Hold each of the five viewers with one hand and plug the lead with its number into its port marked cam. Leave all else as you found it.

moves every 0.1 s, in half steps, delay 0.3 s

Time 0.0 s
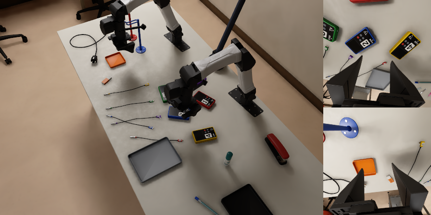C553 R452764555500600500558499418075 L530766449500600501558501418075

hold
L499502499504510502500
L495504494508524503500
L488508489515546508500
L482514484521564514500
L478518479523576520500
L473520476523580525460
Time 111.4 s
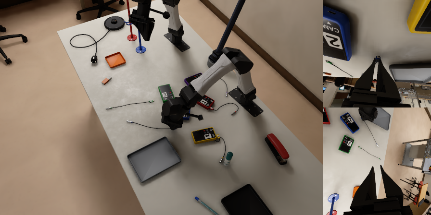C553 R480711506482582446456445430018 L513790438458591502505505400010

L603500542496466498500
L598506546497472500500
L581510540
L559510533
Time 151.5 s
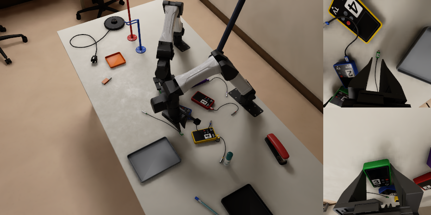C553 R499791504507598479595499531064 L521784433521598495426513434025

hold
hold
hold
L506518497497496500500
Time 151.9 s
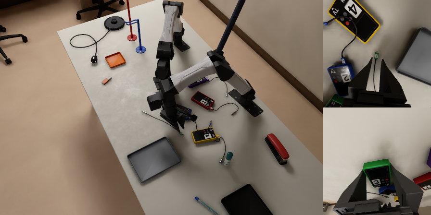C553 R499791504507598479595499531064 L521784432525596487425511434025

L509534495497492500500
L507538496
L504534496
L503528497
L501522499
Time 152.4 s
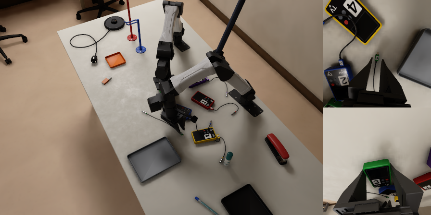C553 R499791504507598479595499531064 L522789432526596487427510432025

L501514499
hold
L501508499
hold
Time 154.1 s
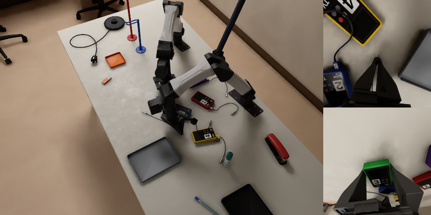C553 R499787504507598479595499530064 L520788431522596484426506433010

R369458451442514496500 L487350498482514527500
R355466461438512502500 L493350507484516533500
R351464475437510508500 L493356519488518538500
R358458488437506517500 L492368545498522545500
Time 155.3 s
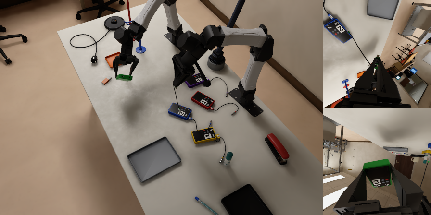C553 R447759493499532405590542513064 L511727457439579497427442464010

R634422482451450547500 L523466622522554542500
R640426495454450544500 L532468619521554541500
R639428504455452543500 L541472617521554541500
R640432522457454542500 L551476613519556542500
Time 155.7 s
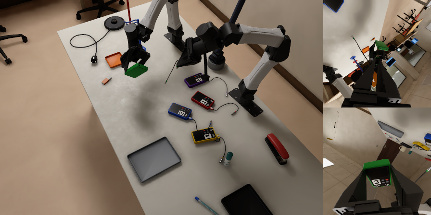C553 R466747488522505403569570519064 L514720479424557532435428476010

R634440535458458537500 L561480607516556542500
R618452542464466532500 L573484602513558542500
R600462539472476525500 L579490593511556542500
R571470531482486516500 L560500567508546536500
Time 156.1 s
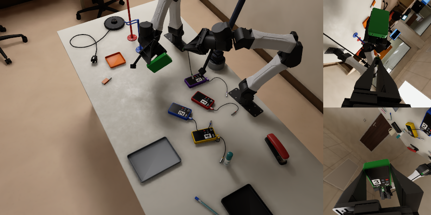C553 R492736491550490414545588516064 L523716500430532564449415487010

R547476522 L533510537506532527500
R525484513494500503500 L502514509
R508490506 L481518490501504507500
L479512489
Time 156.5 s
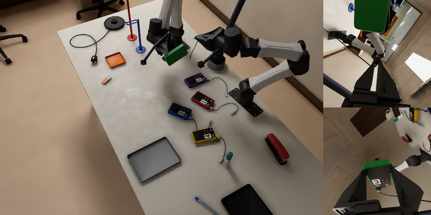C553 R507731497561487422533594511064 L534716514448513584467406494010

hold
hold
hold
hold
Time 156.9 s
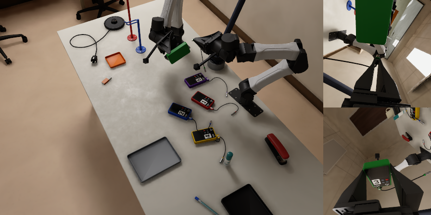C553 R508731498561487422534594511064 L532719512449511585469405494010

hold
hold
hold
hold
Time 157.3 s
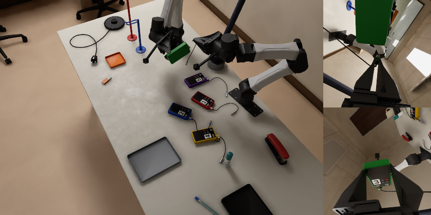C553 R508731498561487422534594511064 L532719512449511585469405494010

hold
hold
hold
hold
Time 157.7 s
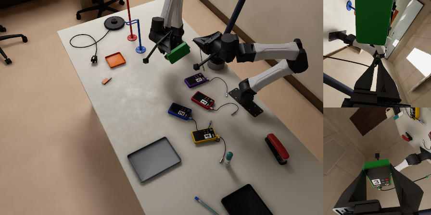C553 R508731498561487422534594511064 L532719512449511585469405494010

hold
hold
hold
hold
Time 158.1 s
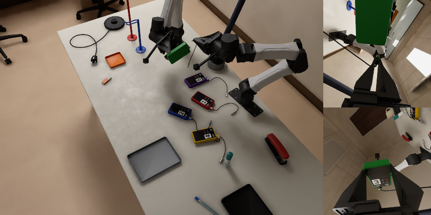C553 R508731498561487422534594511064 L532719512449511585469405494010

hold
hold
hold
L497498500
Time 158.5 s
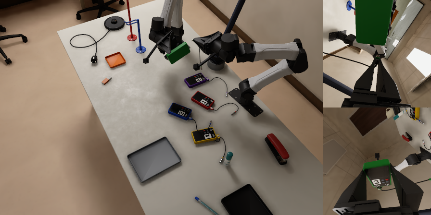C553 R508731498561487422534594511064 L532719512449511585469405494010

L486502496500500503500
L476504495501500501500
L475506493
L481506493503500500500
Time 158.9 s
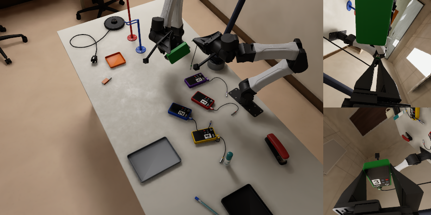C553 R508731498561487422534594511064 L531719512448511585469405494010

hold
hold
hold
hold
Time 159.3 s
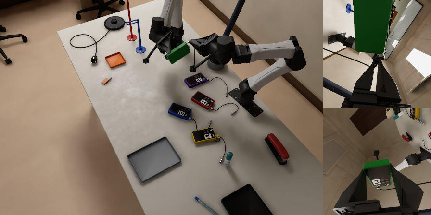C553 R508731498561487422534594511064 L527720511448510585469405492010

hold
hold
hold
hold
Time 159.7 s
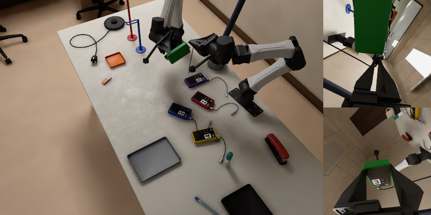C553 R508731498561487422534594511064 L527720511448510585469405492010

hold
hold
hold
L500498503500502503500
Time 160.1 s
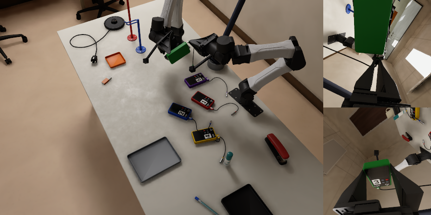C553 R508731498561487422534594511064 L527720511448510585469405492010

L501498504498502504500
hold
L501498501
hold
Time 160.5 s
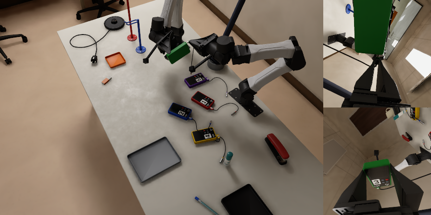C553 R508731498561487422534594511064 L527720511448510585469405493010

hold
hold
hold
hold
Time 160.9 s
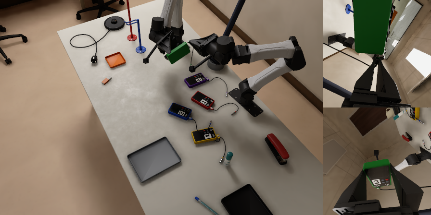C553 R508731498561487422534594511064 L527720511448510585470405493010

hold
hold
hold
hold
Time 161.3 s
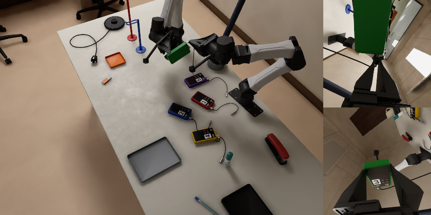C553 R508731498561487422534594511064 L527720511448510585470405493010

hold
hold
R499490499 L497502500
R501488499 L494508497500498500500
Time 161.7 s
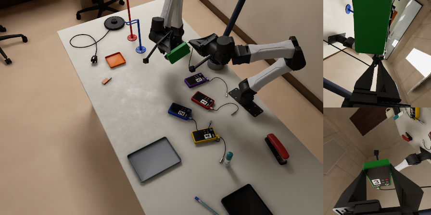C553 R508731498561487422534594511064 L527720511448510585470405493010

R508484503493496507500 L489512491499494499500
R517480507490492509500 L485512484497488497500
R523476511487488512500 L483514478497486497500
R528474513485486513500 L482518474496482496500
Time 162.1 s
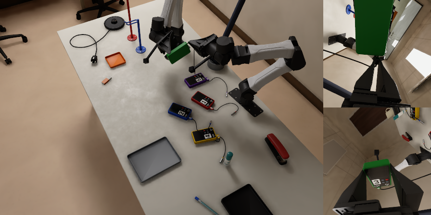C553 R508731498561487422533594511064 L526721510447510584469405493010

R529474514485484513500 L482518471496480496500
R529474517485484513500 L481518466496478493500
R529474517484484515500 L481520464
L481524464496478490500
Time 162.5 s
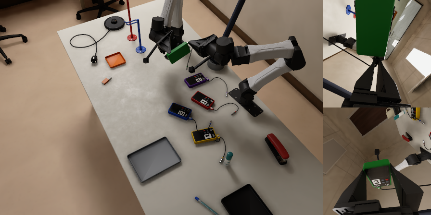C553 R509730498562487423532594510064 L526721510447510584470405493010

R528470516484486515500 L482530468496478487500
R525466515481488515500 L486540472498478483500
R521462514479490513500 L489546475500480479500
R518456514 L490554477500480473500
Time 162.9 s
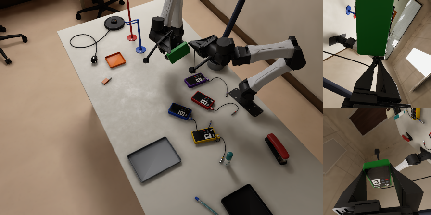C553 R509730498562487423532594510064 L526722509446510584470405492010

R519454515478490514500 L489554472499474469500
R523456517478488514500 L486554470497468467500
R526460517 L486548470497466467500
R527462518481486515500 L486540470494464470500
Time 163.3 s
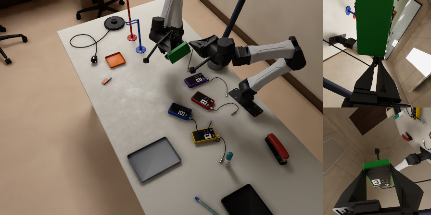C553 R509730498563487423532594510064 L526722509446511583470405493010

R536466522481482517500 L481532466493462474500
R543466526481476520500 L475528458493460480500
R551466532476472524500 L470534446491458484500
R560464537474466528500 L468540437490456482500
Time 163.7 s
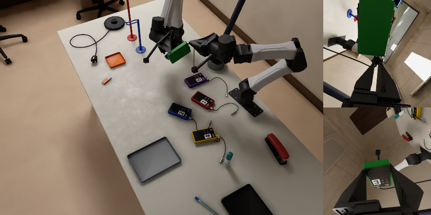C553 R509729498563486423532594510064 L526722510440515579465407491010

R562464539 L469540436
L469540436489458485500
hold
hold
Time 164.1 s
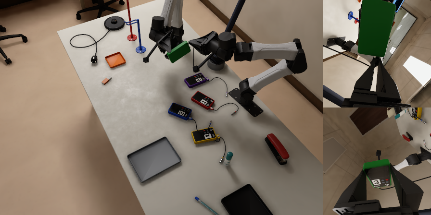C553 R510729498563486424531594509064 L525722509438517577463408491010

hold
hold
hold
hold
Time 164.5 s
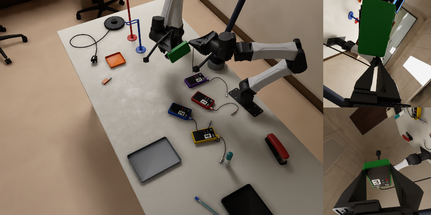C553 R510729498563486424532594509064 L525722509438517577463407491010

hold
hold
hold
hold
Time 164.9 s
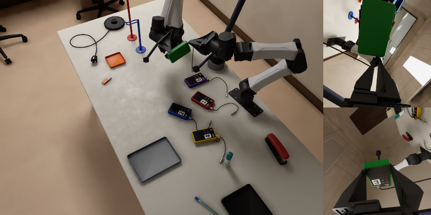C553 R510729498563486424532594509064 L525722509438517577463407491010

R569462543470462532500 L463546426488452484500
R577458549467456538500 L455552414485446481500
R586456557464452543500 L454558404483440481500
R595456560462448545500 L456562397481436479500
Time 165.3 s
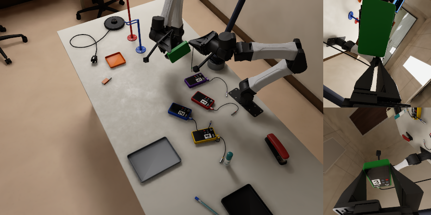C553 R510729498563486424532594509064 L525722509438517577463408490010

R596456562461446546500
R590458559464448543500 L458558403483438481500
R568468546471460534500 L467546425487452485500
R545476532480474526500 L476532449492466488500
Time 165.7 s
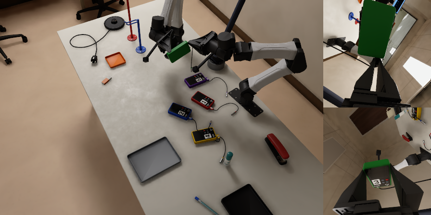C553 R510728498564485425531595508064 L524722509437517576463408490010

R527484521488484516500 L483520467495478491500
R515492511492490510500 L488512481496488496500
R514490509493490507500 L488510484497488497500
L491510484497488497500
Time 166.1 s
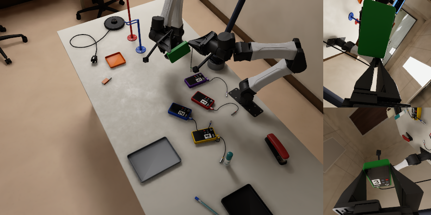C553 R509729498563486423531595509064 L524722509438517577462408490010

hold
hold
hold
R519480510 L489512485
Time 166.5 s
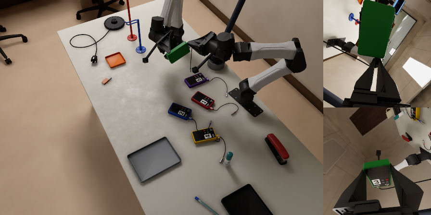C553 R508730498562487423532594511064 L524722509438517577463408490010

R515482508490492507500 L492510488497492497500
R511486506493496504500 L496504493499496499500
R499496499497504500500 L505496506501506499500
R488504492502510496500 L512490519504512502500
R485504492503510494500 L513488521504512504500
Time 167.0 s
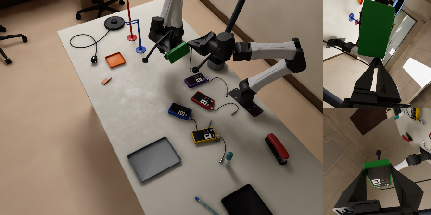C553 R508730498562487423533594510064 L524722509438517577463408490010

hold
L509488516501512504500
hold
hold
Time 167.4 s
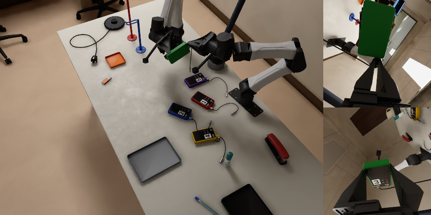C553 R508731498561487422533594511064 L525722510439517578462408490010

R497496497499504499500 L502494509501504504500
R506490500494500503500 L499498501500500503510
R504490499 L499496501500500503508
R500492497496502501500 L500494506501502501500
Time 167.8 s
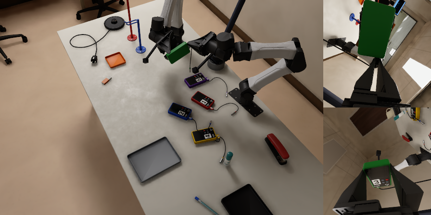C553 R508731498561487422533594510064 L525722510439517578462408490010

R497492497
L500494503
L503494494500502503500
L508494488
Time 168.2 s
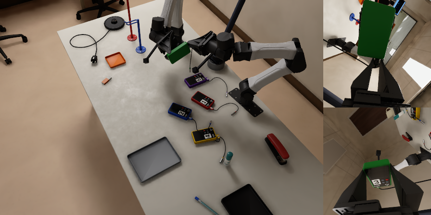C553 R509731497561487422533594510064 L525722510439517578462408490018

L515494481
L519494480
L516496485
hold
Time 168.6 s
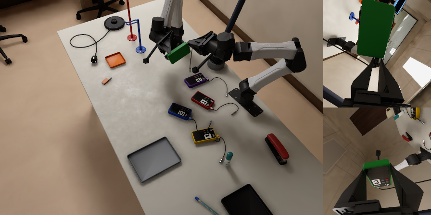C553 R509731497561487422533594510064 L526721509439516578462408490018

hold
L501498501
R493492495 L503498500
R477494483499504499500 L510496496499502499500
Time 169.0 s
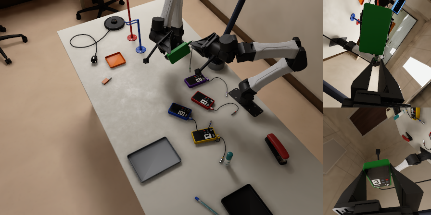C553 R509731497561487422533594510064 L528721506439516578463408490018

R459494464502504496500 L520494493497506497500
R441492432511510485500 L536492486497508497500
R433490402523518474500 L548488481499508496500
R433488393530524468500 L551480467501500499500
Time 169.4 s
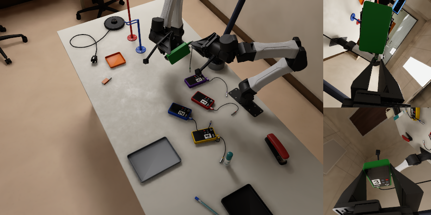C553 R506731495560487421534593511064 L529721506440517578462408491018

R436488396533526468500 L547476450504490499500
R448488407533524471500 L530484419504474502500
R456488416533526471500 L517494396503462500500
R466486426533526473500 L507500400501460501500
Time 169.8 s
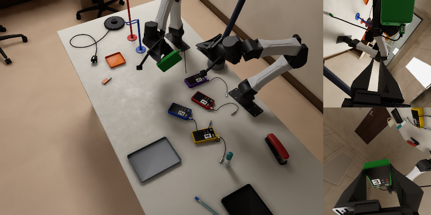C553 R494730478550492414551583521064 L537718500441519579460409492018

R471486435532526476500 L504496418501466501500
R479486446532526479500 L502496439501476501500
R484488458534528481500 L503494462501484501500
R489490470533528483500 L505496482
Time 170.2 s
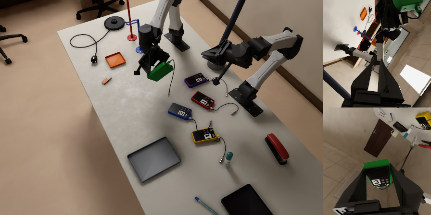C553 R487730463535505406569566529064 L539718482424519562463409482018

R492494483533528483500 L503500494
R497498497535528485500 L503500503
R500504508537528488500
R503510524540528491500
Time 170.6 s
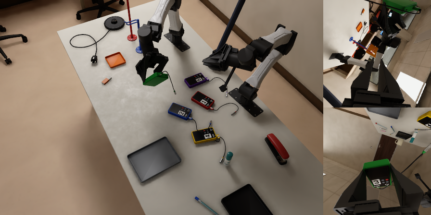C553 R484730456520525405582548530064 L539717474417518553466409477018

R506518540541526492500
R513530556546526494500
R518544567550526496500
R523564582554522497500
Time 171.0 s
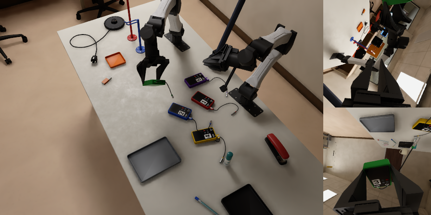C553 R484733460506550414591533526064 L539717474417518553466409477018

R525580591554518497500
R528588588550512496500
R529594587546506494500
R531592582540504491500
